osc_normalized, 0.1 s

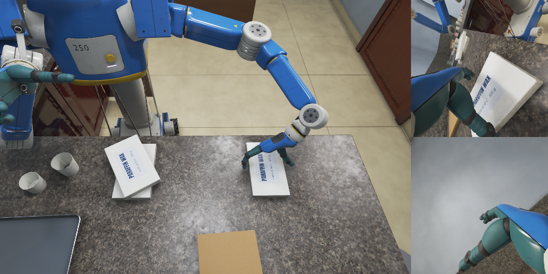R 540 33 1271, 50 85 17, 80 -53 28, 96, tips 15 -12 123, 21 106 124, 4 106 125. L 530 525 827, 42 -7 -91, 15 99 0, 96, tips 15 33 110, 21 -126 110, 4 -127 111. Camera 848 253 1558, -54 10 -84, 16 99 1

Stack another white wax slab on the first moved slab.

[0.000, 0.000, 0.000, 0.000, 0.000, 0.000, -1.00, 0.000, 0.000, 0.000, 0.000, 0.000, 0.000, 0.000, 0.000, 0.000, -0.020, -0.107, 0.079, 0.006, -0.001, 0.042, -1.00, 0.000, 0.000, 0.000, 0.000, 0.000, 0.000, 0.000, 0.000, 0.000]
